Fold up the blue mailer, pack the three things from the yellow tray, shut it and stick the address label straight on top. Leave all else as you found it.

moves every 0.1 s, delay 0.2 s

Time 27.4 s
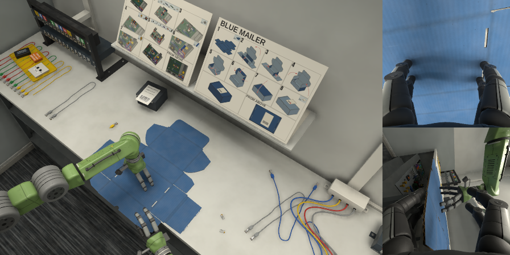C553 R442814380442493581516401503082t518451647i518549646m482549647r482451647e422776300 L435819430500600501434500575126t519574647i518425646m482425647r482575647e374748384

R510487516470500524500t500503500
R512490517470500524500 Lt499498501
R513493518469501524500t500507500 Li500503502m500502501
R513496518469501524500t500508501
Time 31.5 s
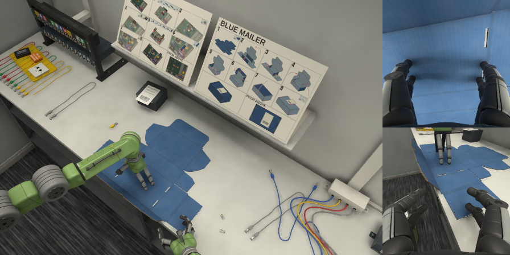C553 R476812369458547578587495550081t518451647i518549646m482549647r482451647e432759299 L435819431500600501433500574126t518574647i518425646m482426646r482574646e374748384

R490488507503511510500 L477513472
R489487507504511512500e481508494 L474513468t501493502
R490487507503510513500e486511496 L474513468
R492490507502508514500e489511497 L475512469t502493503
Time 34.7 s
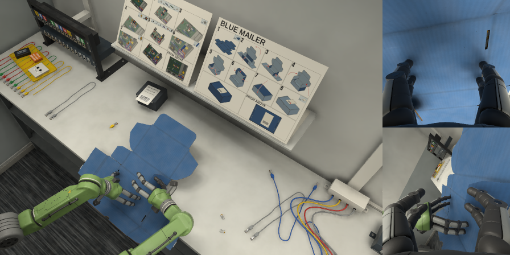C553 R448791409441523577559578522082t518451647i518549647m482547647r482451647e429758312 L422817413532587538433492573126t518573647i518426647m482426647r482574646e336772352

R513492485503495504500
R523485474505490507500m500503499
R526488474505490506500
R524494481504494504500 Lt500499500
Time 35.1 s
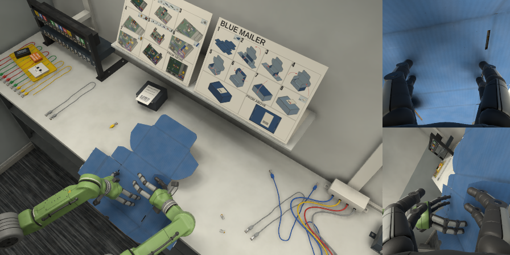C553 R450790406437519575555579526082t518451647i518549647m482546646r482451647e431758313 L422817413532587538433492573126t518573647i518426646m482426647r482574646e336772352

R522504490502499502500m500501500 Lt500499500
R521513498500502500500 Lt500499500i500507503
R520520505499504500500 Lt500500501
R517525511 Lm500499500
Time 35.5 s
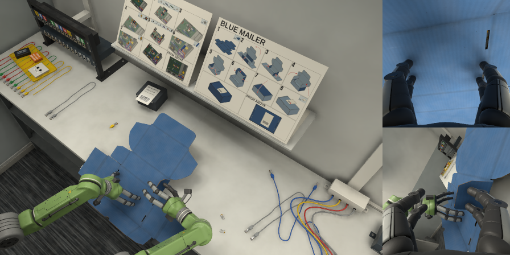C553 R459788399431512572550580534082t518451647i518549647m482548646r482451647e441756315 L422817412531587539432492573126t518574646i518427647m482426647r482574646e336772352

R509529518499500500500
R500527523500497500500
R489517523500494500500
R480506522500492500500 Li500506502m500501500
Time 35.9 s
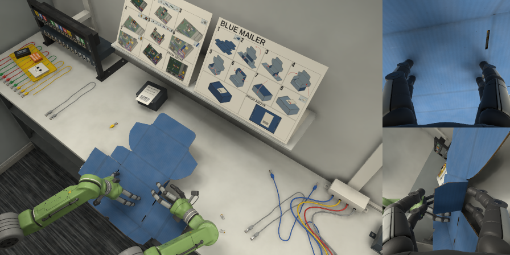C553 R466799403433512573549580533082t518451647i518549647m482549646r482451647e449759319 L422817412531587539432492573126t518574647i518427647m482425646r482574646e336772352

R474501523500490500500
R473500522501490499500 L498513504500500502500t500500499i500505502
R482501514504493493500 L499513505495500505500
R491503504508497487500 L500514505489501509500
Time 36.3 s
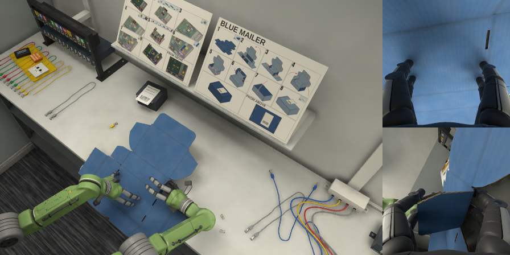C553 R457802412423510563544580540082t518451647i518549647m482549646r482451647e453758329 L422817412531587538432492573126t518574647i518427647m482426646r482574646e336772352

R495505498510499485500i500499500 L500514505487501511500
R495505497511498484500 L499514505486501511500r500499501
R495506495511497484500 L499515504486500512500t500500501
R494507494512497485500i500496500 L498515504485501512500t500499501i500504502
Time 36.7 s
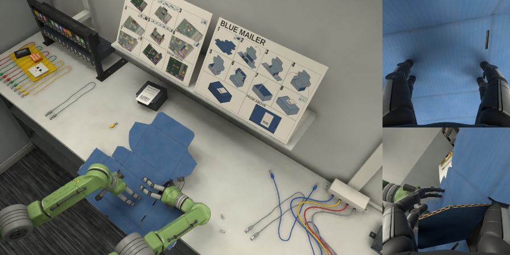C553 R453804413423517561555566551084t518451647i518551646m482549646r482451647e449760330 L423818413520595525433495574126t519575646i518427647m482426646r482575646e344768357

R493508493513496485500 L497516503485501512500r500497502
R494508493515496485500 L498515504486501511500t500498501m500500501
R497505498521496483500i500496501 L501514508491501507500
R499503502526495481500i500495501 L505513512i500503501m500501501r500496502
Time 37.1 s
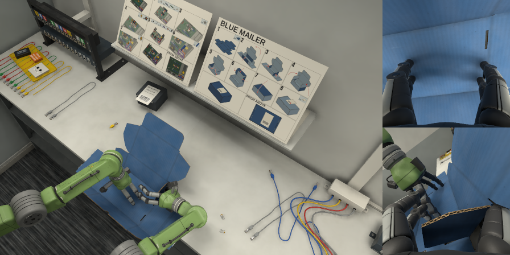C553 R451807410424523561564542564083t518451647i518551646m482549646r482451647e444765326 L424819414504600506434499575126t519574646i518427647m482426646r482576646e356760367

R501504503526495482500 L508513514t499498501
R502504504522496485500 L508513513r500495502
R502505504516497489500i500494501 L505513508m500502501r500494502
R501507503510498492500 Lt498497501
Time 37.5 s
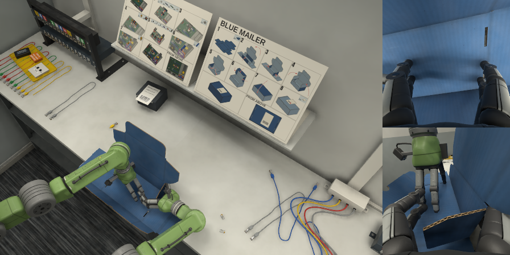C553 R450810410425519564565501576084t518451647i518551646m482549646r482451647e443770324 L427819419500600501434500575126t520575646i518426647m482425646r482576646e363755374

R500513501505499495500i500493501 Lr500494502
R498518500i500493501 Lm500502501r500494502
R498515500500500499500 Lt497496502i500505502
Ri500493500 L498512499m500503501r500493502
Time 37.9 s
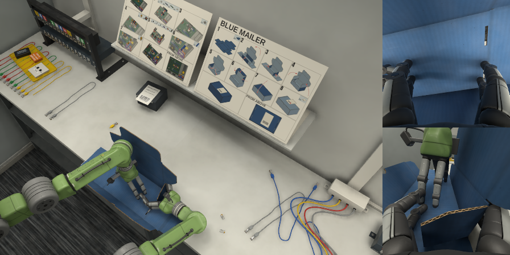C553 R451814411426517565563485576083t518451647i518551647m482549646r482451647e444771325 L428819421500600500434500575126t519575646i518425647m482425647r482575646e365754376

hold
Ri500493500 Li500506502
Ri500493500r500502500 L499509499
Rr500502501 L499497498
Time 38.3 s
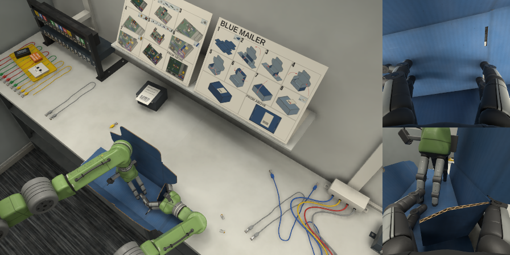C553 R452814411426517565563486576082t518451647i518549647m482549646r482450646e446770326 L428819421501600501434500575126t518575647i518425647m482425647r482574646e366754376

L495483500499498500500t500494501i500506501m500505500r500494501
L480470508497488497500t501491500i500508500m500509500r500492500
R496510496r500505501 L465466515495480495500t502491499i500509499m500510499r500491499
Rr500506501 L459473519493476494500t501492499i500508499m500510500r500491499
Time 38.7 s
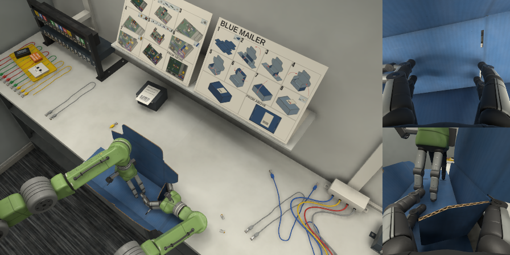C553 R452814412426516565564488576081t518451647i518549647m482549646r482448646e446770326 L426814421501600499431501572122t517570648i518431648m482430647r482568648e365753375

L461481521492474493500t501493499i500509499m500510499r500491499e473496508
Rr500505500 L465491523489472493500t500494499i500510499m500511499r500490499e477500512
R497510498 L468498525486472493500t500494500i500510500m500511500r500489500e480500517
L471500526483472492500t500493500i500511500m500512500r500488500e482500521
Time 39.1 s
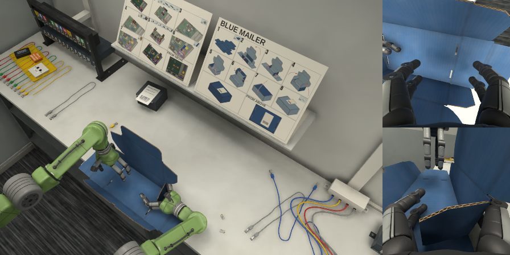C553 R452814411425517565563488576082t518451647i518549647m482549646r482450647e446771326 L410804429513599491410515541101t519559647i518443647m482442647r482557647e352749377

Ri500493500r500505501 L473501525481471492500t500492500i500512500m500513500r500487500e482501523
Rr500506501 L477502523480470493500t500492500i500511500m500512500r500488500e484502523
Re497505498 L481502521480470494500t500492500i500512500m500512500r500488500e485506522
L485504519478467496500t500492500i500511500m500505500r500495500
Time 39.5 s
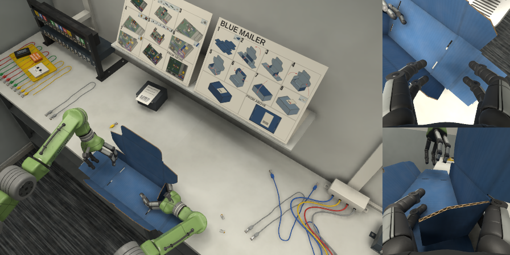C553 R452814411426517565563488576082t518451647i518549647m482549646r482450646e446771326 L399804439532592475405531493079t518551647i518456647m482457646r482543647e344750385

Rr500507501 L488508518475464497500t500491500i500505500m500505500r500495500
L491512518473462498500t500491500i500504500m500504500r500497500
L494514518472461498500t500497500m500501500r500499500
L498512517476467497500t500483497i500527492m500526493r500474493
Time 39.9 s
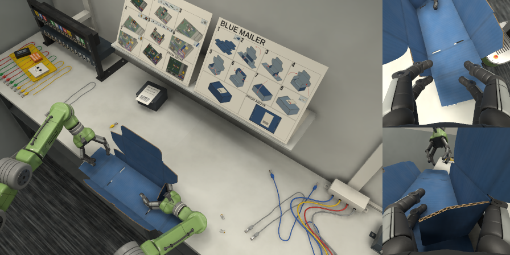C553 R452814411425517565563488576081t518451647i518549647m482549646r482450647e445771326 L393806447552579466425523438059t518541647i518466647m482465647r482535647e338750394

Rr500508501 L502510514483476497500t500497500i500501500m500502500r500499500
L508506512490485497500t500497500i500502500m500503500r500497500
L514503510496491497500t500503501i500487503m500489503r500512503
Rr500508500 L517501506498495497500i500493501
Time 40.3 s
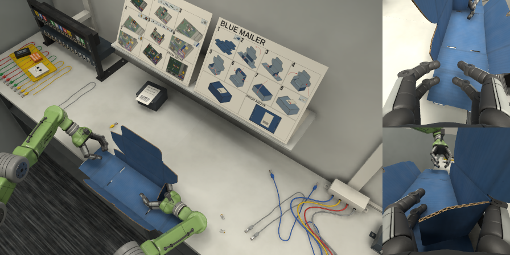C553 R452814411425517564563488576082t518451647i518549647m482549646r482450647e446771326 L393810454569565469460500409036t518530646i518478645m482477645r482523645e333750400

L518501499498499497500
Rr500509500 L522500490496508497500r500502500
L520499481495513497500
L506498478497508497500
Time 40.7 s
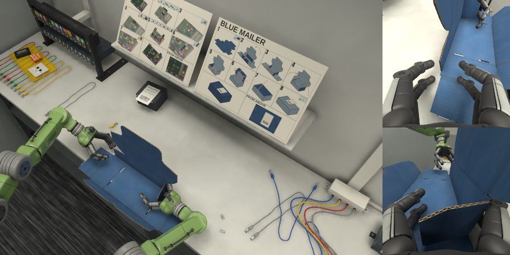C553 R452814411425517564563488576082t518451647i518549647m482549646r482450646e445771326 L401810455573561469463497407047t518532646i518468647m482469647r482532647e335751402

L491499475500502498500
Rr500510501 L488499472502500499500
Rr500510501 L493499470502501499500
Rr500510501 L502500471502503499500i500503500
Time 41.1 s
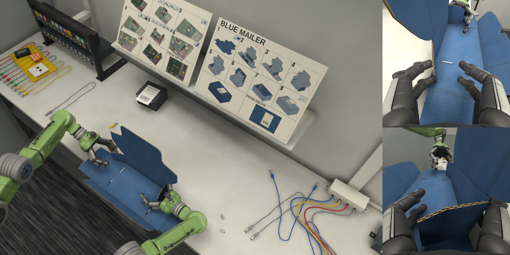C553 R452814411425517564563488577080t518451647i518548647m482549646r482450646e445771326 L402810445572557461454496411050t518532646i518466647m482468647r482532647e337752400

Ri500495500 L511501473502504498500i500504499
L518502476503502498500i500505499
Ri500496500 L522502481504500497500i500505499
L526502486505498496500i500504500
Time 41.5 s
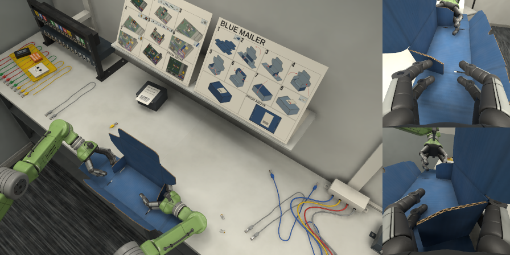C553 R451814411425517564563488577080t518451647i518547647m482549646r482451647e446771326 L403810433572558461452501412050t518532646i518466647m482468647r482532647e335755388

Ri500496500 L528503492505496496500
L529503499505493496500
L527503503505492497500
L516502503503495498500i500498500
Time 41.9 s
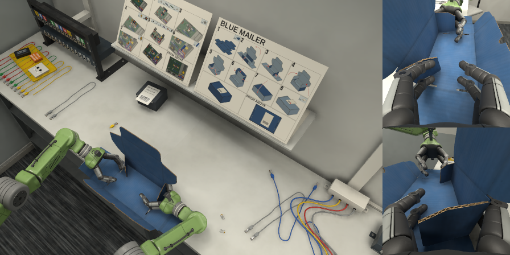C553 R451814411425517564563488577081t518451647i518549646m482549646r482451647e446771326 L413810428575557467455508411045t518532646i518471646m482468647r482532647e336759380

L501501503501499499500
L480499507498505501500i500497501
L464497511496509503500i500496501
L458496513495511504500
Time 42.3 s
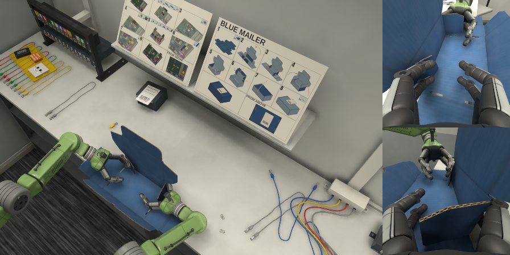C553 R452814411425517564563488577082t518451647i518550646m482549646r482451647e446771326 L419811429579556474460513409045t518532646i518471646m482468647r482532647e337761377

L456497513495510503500
Ri500493500 L452498513499506501500
Rr500510500 L449499511503502498500
L452500507505500496500i500500499
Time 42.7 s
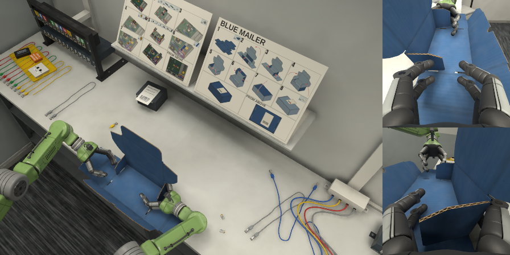C553 R452814411425517564563488577082t518451647i518550646m482549646r482450647e446771326 L401809434572557460448507415048t518532646i518468647m482468647r482532647e334756387

L459500503506500496500
L468500497506500496500
Rr500510501 L476502491507500496500
Ri500493501 L483505484508500495500
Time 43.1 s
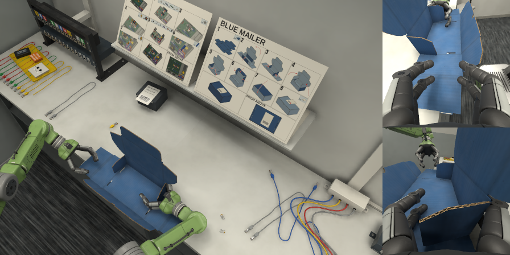C553 R451814411425517564563488577082t518451647i518550646m482549646r482451646e446771326 L381809437576555465449517416048t518532646i518468646m482468647r482532647e326756385

L488507480509500493500
L494508479508501494500
L503507481506501495500
L520500484
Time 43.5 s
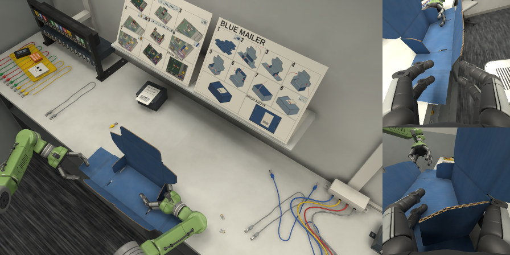C553 R451814411425517564563488577082t518451647i518549647m482549646r482451647e446771326 L374811430580553472451532418048t518532646i518468646m482468647r482532647e321759374

Ri500493500r500510500 L532493489
L529489503500501501500
L520490517499502501500
L519492523499502501500
